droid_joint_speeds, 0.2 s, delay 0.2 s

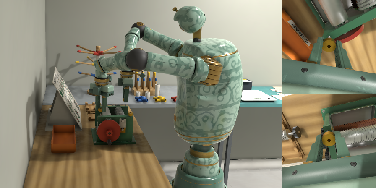R joints 125 33 -126 123 -101 72 -126, 396 -146 179, 1 0 -100, -12 99 0, 25. L joints 109 12 -111 81 129 -87 143, 523 38 178, 1 0 -100, -79 61 -1, 25. Torso joints 313. Base. Camera 503 1817 708, -9 -97 -25, -100 8 5

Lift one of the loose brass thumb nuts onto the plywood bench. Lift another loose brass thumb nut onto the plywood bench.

[-0.11, -0.37, 0.34, -0.02, 0.00, 0.15, 1.90, 0.87, -0.20, 0.38, 0.25, 0.27, -0.20, -0.23, -1.42, 0.87, 0.000, 0.000, 0.000, 0.00]
